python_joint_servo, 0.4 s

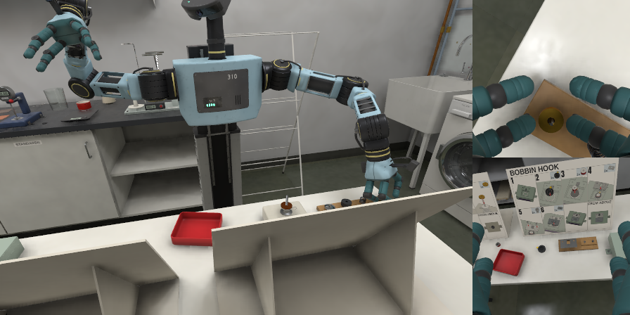R joints 97 120 -33 129 -66 81 -62, 316 -403 445, 86 1 -51, -7 -99 -14, 112, tips 19 -66 131, 19 66 131, -19 66 131, -19 -66 131. L joints 67 62 -74 93 -120 75 -29, 562 369 26, 32 17 -93, 45 -89 0, 25, tips 19 21 109, 19 -20 109, -19 -21 109, -19 20 109. Torso joints 675. Base. Camera 1021 -173 485, -87 20 -46, 25 97 -4
right.servo_j([1.686, 2.091, -0.582, 2.247, -1.156, 1.418, -1.079])
right.gripper.move(0.112)
right.move_thumb(0.019, -0.066, 0.131)
right.move_index(0.019, 0.066, 0.131)
right.move_middle(-0.019, 0.066, 0.131)
right.move_ring(-0.019, -0.066, 0.131)
left.servo_j([1.166, 1.075, -1.297, 1.631, -2.089, 1.306, -0.507])
left.gripper.move(0.025)
left.move_thumb(0.019, 0.021, 0.109)
left.move_index(0.019, -0.020, 0.109)
left.move_middle(-0.019, -0.021, 0.109)
left.move_ring(-0.019, 0.020, 0.109)
torso.move(0.675)
base.move(0.000, 0.000, 0.000)

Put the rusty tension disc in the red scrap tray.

left.servo_j([1.203, 1.083, -1.275, 1.655, -2.060, 1.358, -0.534])
left.gripper.move(0.026)
left.move_index(0.019, -0.021, 0.109)
left.move_ring(-0.019, 0.021, 0.109)
